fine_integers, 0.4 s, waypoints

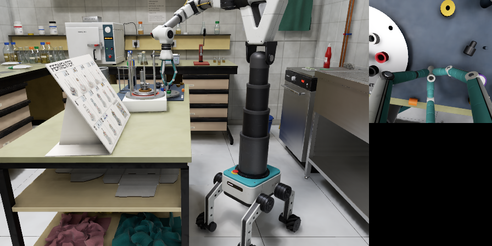R 233 -506 871, 0 0 -100, -86 -51 0, 9, tips 0 -9 198, 10 5 198, -11 6 199. Base. Camera 1223 869 1157, -60 -74 -30, -77 64 0
23345,-50580,87116,-27283,15552,-67,925,0,-903,19849,1002,529,19841,-1094,647,19926,0,0,0

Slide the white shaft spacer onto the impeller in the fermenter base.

23293,-50617,88089,-27284,15552,-69,748,0,514,19333,-991,-468,18942,1106,-753,18826,-7,2,0
